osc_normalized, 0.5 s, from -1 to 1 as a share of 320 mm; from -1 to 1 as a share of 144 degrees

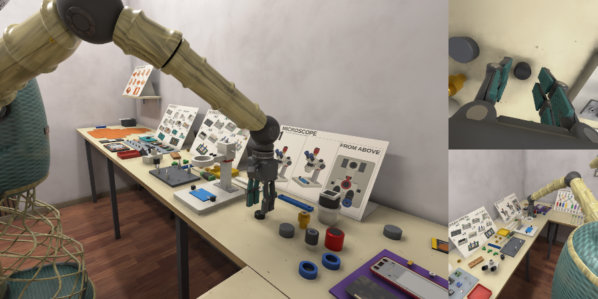R 843 -545 48, 0 0 -100, -29 96 0, 48. Base. Camera 461 -1110 393, 40 88 -25, 91 -41 2

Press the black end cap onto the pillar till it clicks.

[0.003, -0.003, -0.080, 0.000, 0.000, 0.000, 0.15, 0.000, 0.000, 0.000]
